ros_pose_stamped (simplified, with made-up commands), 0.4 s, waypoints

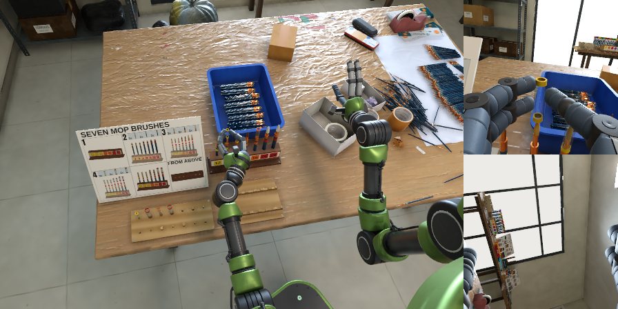R 598 -462 1160, 88 -41 26, -23 11 97, 126, tips 0 -75 146, 12 74 147, -12 74 147. L 720 -89 983, 94 -33 -1, -33 -94 1, 7, tips 0 12 146, 12 -13 147, -12 -13 147. Base. Camera 195 296 1912, 41 -32 -85, -57 -82 3
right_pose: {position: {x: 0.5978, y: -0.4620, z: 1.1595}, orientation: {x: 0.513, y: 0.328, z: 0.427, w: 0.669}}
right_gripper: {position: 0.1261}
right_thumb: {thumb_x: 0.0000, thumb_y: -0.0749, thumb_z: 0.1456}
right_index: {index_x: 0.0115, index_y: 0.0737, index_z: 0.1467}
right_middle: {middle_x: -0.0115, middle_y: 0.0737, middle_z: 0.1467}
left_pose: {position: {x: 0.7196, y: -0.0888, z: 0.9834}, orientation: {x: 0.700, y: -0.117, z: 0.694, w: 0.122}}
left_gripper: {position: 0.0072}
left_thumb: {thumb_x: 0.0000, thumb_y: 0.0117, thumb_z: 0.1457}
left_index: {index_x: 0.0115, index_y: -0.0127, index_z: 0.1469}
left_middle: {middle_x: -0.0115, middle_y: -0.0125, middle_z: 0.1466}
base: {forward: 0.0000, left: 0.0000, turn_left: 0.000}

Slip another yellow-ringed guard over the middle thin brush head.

right_pose: {position: {x: 0.5979, y: -0.4612, z: 1.1598}, orientation: {x: 0.513, y: 0.328, z: 0.427, w: 0.669}}
right_thumb: {thumb_x: 0.0000, thumb_y: -0.0748, thumb_z: 0.1456}
right_index: {index_x: 0.0115, index_y: 0.0736, index_z: 0.1468}
right_middle: {middle_x: -0.0115, middle_y: 0.0736, middle_z: 0.1468}
left_pose: {position: {x: 0.7209, y: -0.0879, z: 0.9486}, orientation: {x: 0.700, y: -0.115, z: 0.694, w: 0.123}}
left_gripper: {position: 0.0000}
left_thumb: {thumb_x: 0.0000, thumb_y: 0.0059, thumb_z: 0.1435}
left_index: {index_x: 0.0115, index_y: -0.0081, index_z: 0.1455}
left_middle: {middle_x: -0.0115, middle_y: -0.0075, middle_z: 0.1448}
base: {forward: 0.0002, left: -0.0003, turn_left: 0.000}
